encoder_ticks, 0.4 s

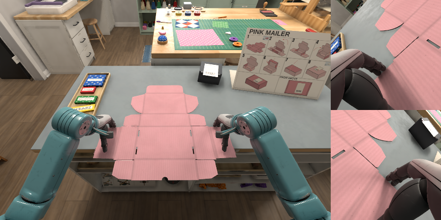R joints 21 21 -17 117 14 -91 24, 478 -220 819, -9 0 -100, 100 1 -9, 96, tips 15 -12 123, 21 106 124, 4 106 125. L joints 20 20 -15 118 13 -93 22, 475 225 820, -9 0 -100, -100 -1 9, 96, tips 15 12 123, 21 -106 124, 5 -107 125. Torso joints 277. Base. Head 0 48. Camera 158 0 1330, 67 0 -74, 0 -100 0
2289,2292,1855,3379,2203,1007,2319,96,15,-12,123,21,106,124,4,106,125,2277,2277,1878,3387,2192,994,2301,96,15,12,123,21,-106,124,5,-107,125,277,0,0,2048,2048,2595

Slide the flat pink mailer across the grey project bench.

2346,2275,1912,3314,2287,1024,2304,87,15,-5,125,21,99,126,4,101,125,2311,2280,1865,3408,2237,963,2260,89,15,2,125,21,-99,126,4,-101,125,277,0,0,2048,2048,2595
